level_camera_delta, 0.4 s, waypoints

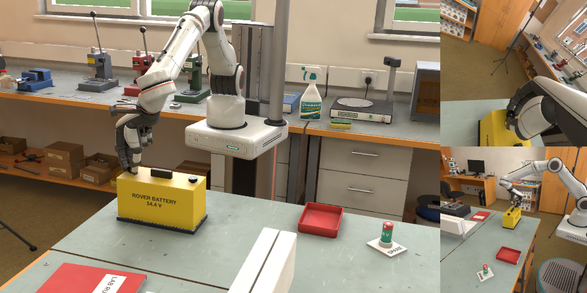R -242 530 1324, 1 100 -1, -55 1 84, 14, tips 23 50 176, 34 86 178, 8 84 177, -14 60 80, -31 59 72. Base. Camera 686, 1 33 94, 100 -2 0

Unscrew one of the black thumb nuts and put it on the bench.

R501500502500407501486t498512496i498494498m500496499r500502499l501500500 B500500500
